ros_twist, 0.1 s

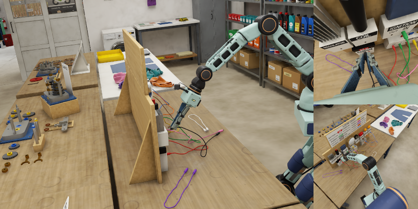R 689 200 207, 52 23 -82, 40 -92 0, 10. Base. Camera 410 1639 855, 23 -91 -34, -97 -21 -10

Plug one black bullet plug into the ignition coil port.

twist: {linear: {x: 0.000, y: 0.000, z: 0.000}, angular: {x: 0.00, y: 0.00, z: 0.00}}
gripper: {position: 0.000}
cmd_vel: {linear: {x: 0.000, y: 0.000}, angular: {z: 0.00}}
